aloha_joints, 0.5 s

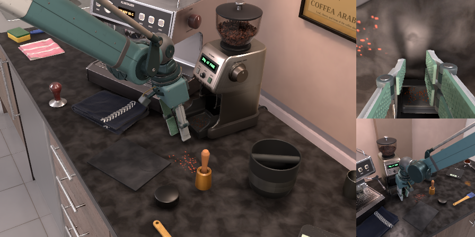R joints -28 38 130 -6 76 24, 886 421 35, 26 2 -97, -9 100 0, 36. Torso joints 176. Camera 419 -577 830, 34 75 -56, 92 -40 2
[-0.489, 0.663, 2.274, -0.105, 1.333, 0.414, 0.22, 0.176]

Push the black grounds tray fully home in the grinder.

[-0.474, 0.702, 2.236, -0.101, 1.332, 0.399, 0.22, 0.176]
